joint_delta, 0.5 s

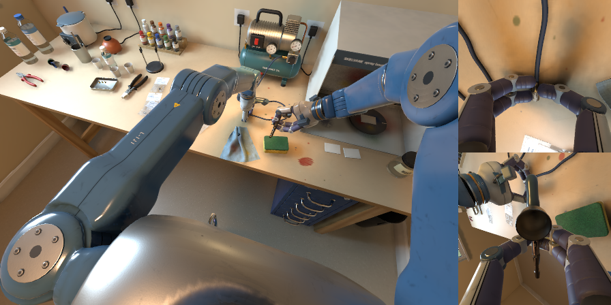R joints 127 -12 89 75 -48 50, 610 2 142, 13 66 -74, -10 -73 -67, 1, tips 0 -8 145, 12 10 145, -12 10 146. L joints 95 -8 38 0 -44 8, 735 133 1, 20 -2 -98, -98 0 -20, 3, tips 0 13 129, 12 -7 130, -12 -9 130. Torso joints 690. Camera 141 21 676, 48 16 -86, 32 -95 -1

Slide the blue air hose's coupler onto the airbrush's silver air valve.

R499500498498500502499t500532479i500474485m500474486 L495500494499498500497t500489494i500507496m500509496
